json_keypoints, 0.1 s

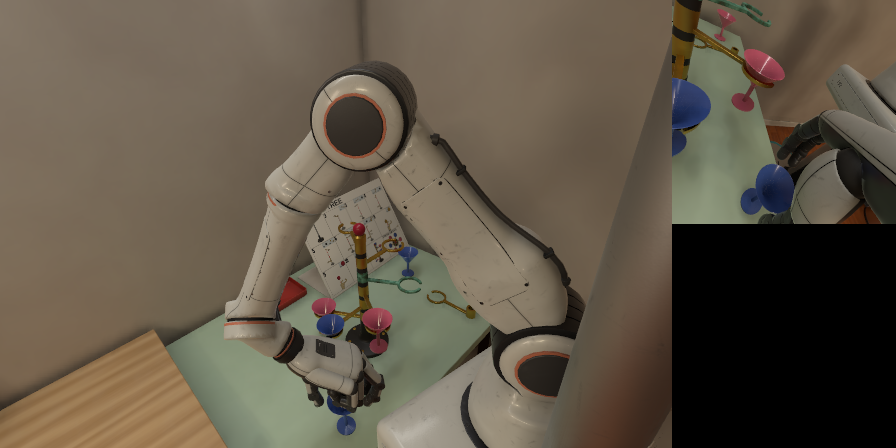R 339 162 107, -2 -2 -100, -48 -88 3, 81, tips 21 15 177, 34 117 178, 9 117 178, -14 57 93, -30 56 84. Base. Camera -106 367 790, 78 -41 -48, -51 -86 -9
{"arm": {"points": [340.9, 165.3, 227.4, 362.9, 206.6, 105.9, 314.4, 118.2, 109.0], "thumb": [21.1, 15.1, 177.1], "index": [34.1, 117.1, 178.1], "middle": [8.9, 117.4, 178.2], "ring": [-13.6, 56.9, 93.3], "little": [-30.5, 55.6, 84.1]}, "base": [0.0, 0.0, 0.000]}

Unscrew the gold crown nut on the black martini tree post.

{"arm": {"points": [346.1, 161.0, 264.8, 369.2, 201.7, 143.3, 318.3, 114.3, 146.5], "thumb": [21.3, 14.7, 177.1], "index": [34.0, 117.4, 178.1], "middle": [8.9, 117.7, 178.2], "ring": [-13.7, 56.6, 93.5], "little": [-30.2, 56.2, 83.6]}, "base": [0.1, 0.2, 0.000]}
